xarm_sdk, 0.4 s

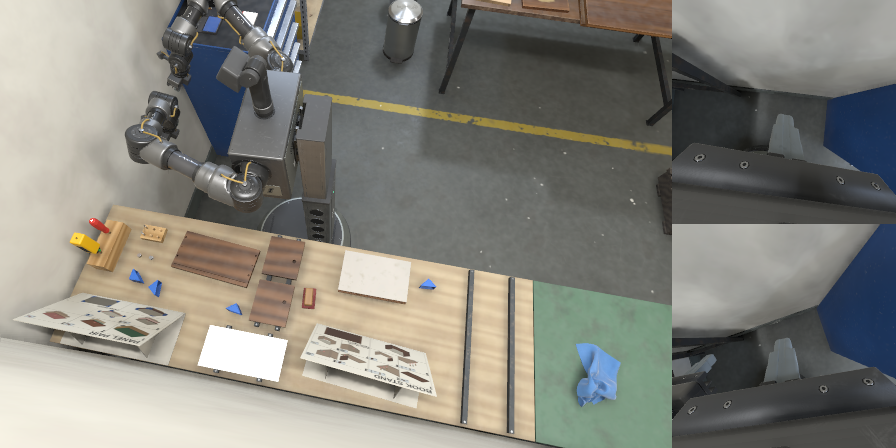R 528 -292 224, 42 -7 -91, -17 -99 0, 0. L 560 -100 117, 42 -7 -91, -17 -99 0, 0. Base. Camera -272 805 1518, 4 -40 -92, -99 -13 1
right.set_servo_cartesian([528.5, -291.7, 224.2, -179.9, -25.1, -9.9])
right.set_gripper_position(0)
left.set_servo_cartesian([560.4, -99.8, 117.2, 179.9, -25.1, -9.7])
left.set_gripper_position(0)
base.move(0.0, 0.0, 0.0)

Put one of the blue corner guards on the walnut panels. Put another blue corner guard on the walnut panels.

right.set_servo_cartesian([528.3, -290.6, 224.6, -179.9, -25.1, -9.4])
right.set_gripper_position(1)
left.set_servo_cartesian([560.7, -98.4, 117.2, 179.9, -25.1, -9.7])
left.set_gripper_position(2)
base.move(-0.2, 0.0, 9.4)
